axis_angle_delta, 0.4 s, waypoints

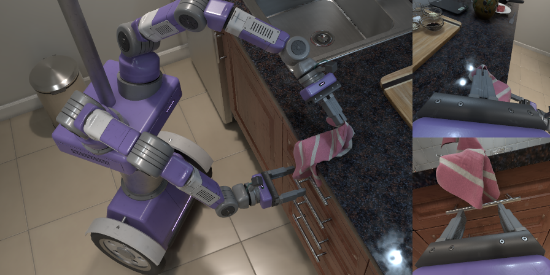R 650 -52 810, 74 67 -8, 67 -74 0, 72. L 731 62 1003, 73 -43 -53, -51 -86 0, 2. Camera 893 -851 2148, -33 51 -79, 90 42 -11

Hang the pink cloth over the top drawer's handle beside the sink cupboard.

right position: -0.3 -1.2 -3.0; rotation: 0.66 -0.75 -0.05 2.5; gripper: 7.5
left position: 0.0 0.0 0.0; gripper: 0.5
